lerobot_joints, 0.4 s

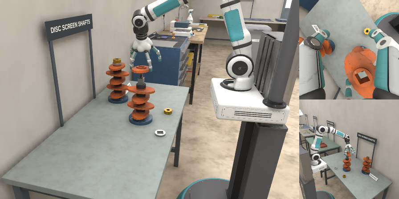R joints 9 12 106 -25 63 -80, 530 -166 340, -5 -37 -93, 12 92 -38, 154, tips 0 -83 147, 79 -26 146, 52 68 146, -52 68 146, -79 -26 147. Torso joints 687. Base. Camera 332 1154 703, 11 -91 -41, -99 -13 2
{"j1.pos": 8.7, "j2.pos": 12.2, "j3.pos": 106.2, "j4.pos": -24.8, "j5.pos": 63.5, "j6.pos": -79.7, "grip.pos": 97, "thumb_x.pos": 0.0, "thumb_y.pos": -82.6, "thumb_z.pos": 146.6, "index_x.pos": 79.2, "index_y.pos": -25.7, "index_z.pos": 146.3, "middle_x.pos": 52.4, "middle_y.pos": 68.3, "middle_z.pos": 145.7, "ring_x.pos": -52.5, "ring_y.pos": 68.3, "ring_z.pos": 145.8, "little_x.pos": -79.4, "little_y.pos": -25.8, "little_z.pos": 146.8, "t1.pos": 687.4, "forward.pos": 0.0, "left.pos": 0.0, "turn_left.pos": 0.0}

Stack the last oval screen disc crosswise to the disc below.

{"j1.pos": 7.0, "j2.pos": 12.7, "j3.pos": 107.9, "j4.pos": -29.1, "j5.pos": 61.5, "j6.pos": -76.7, "grip.pos": 88, "thumb_x.pos": 0.0, "thumb_y.pos": -82.6, "thumb_z.pos": 146.6, "index_x.pos": 79.7, "index_y.pos": -25.7, "index_z.pos": 146.9, "middle_x.pos": 19.4, "middle_y.pos": 63.3, "middle_z.pos": 147.6, "ring_x.pos": -19.6, "ring_y.pos": 61.4, "ring_z.pos": 147.7, "little_x.pos": -79.7, "little_y.pos": -26.1, "little_z.pos": 146.4, "t1.pos": 687.4, "forward.pos": 0.1, "left.pos": 0.2, "turn_left.pos": 0.0}
